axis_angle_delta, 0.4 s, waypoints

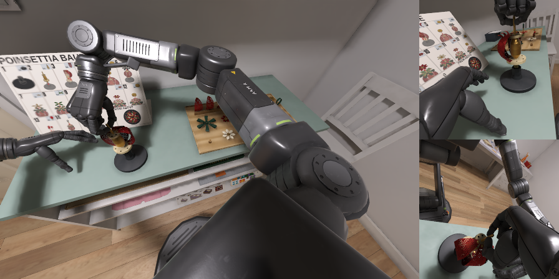R 485 -29 973, -4 8 -100, -64 76 9, 0, tips 18 36 106, 19 52 108, 7 45 65, -10 41 58, -21 41 53. L 563 86 861, -37 -39 -84, -31 91 -29, 96, tips 15 12 123, 21 -106 124, 4 -106 125, -13 -107 122, -28 -104 102. Base. Head -43 49. Camera 100 -52 1309, 40 -44 -80, -67 -74 7

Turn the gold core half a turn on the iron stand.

right position: 0.0 0.0 -2.1; thumb: 0.0 0.3 -0.1; index: 0.0 -0.3 -0.2; middle: 0.0 0.0 0.0; ring: 0.0 0.0 0.0; little: 0.0 0.0 0.0
left position: 0.0 0.0 0.0
base: 0.0 0.0 0.0
